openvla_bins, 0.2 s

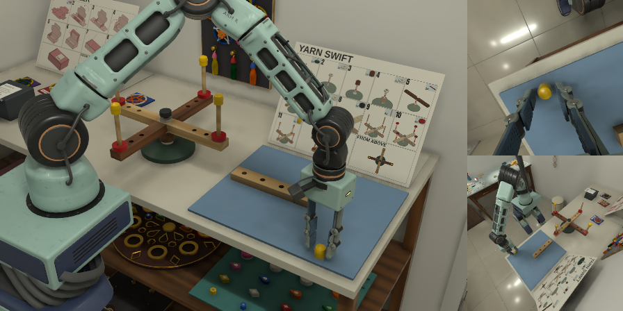R 187 187 1173, 1 85 53, -75 -35 56, 39. Base. Camera 1610, 0 -84 -54

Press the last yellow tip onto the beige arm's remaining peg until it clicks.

128 132 131 128 128 128 71 128 128 128
